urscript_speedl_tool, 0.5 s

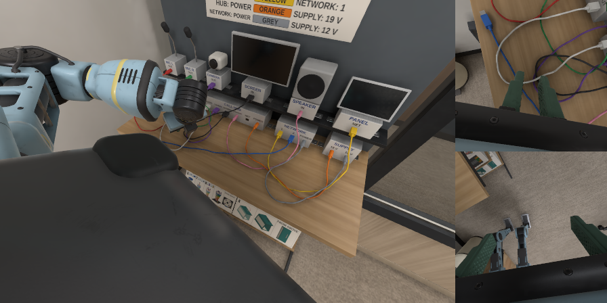R 416 203 -46, 0 100 0, 71 0 -70, 110. L -151 411 454, -33 81 49, 84 1 55, 22. Base. Head 44 50. Camera 510, 0 77 64, 100 0 0

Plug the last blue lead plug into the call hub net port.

speedl(in_tool([0.000, 0.000, 0.000, 0.00, 0.00, 0.00]), a=5) # right
rq_move(0) # right
speedl(in_tool([0.089, -0.121, 0.108, 0.41, -0.01, -0.57]), a=5) # left
rq_move(204) # left
set_base([0.000, 0.000, 0.000])
set_head([0.00, 0.00])
